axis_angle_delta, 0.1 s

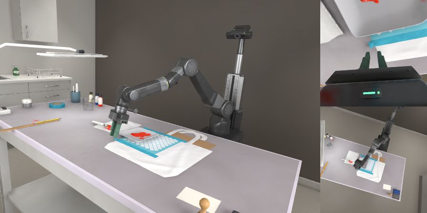R 742 -302 36, 28 -6 -96, 18 98 -1, 22. Camera 1458 490 450, -79 -57 -23, -59 80 7

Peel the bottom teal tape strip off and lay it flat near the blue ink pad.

position: -0.4 -0.1 0.0; rotation: 0.01 0.01 1.00 7.5
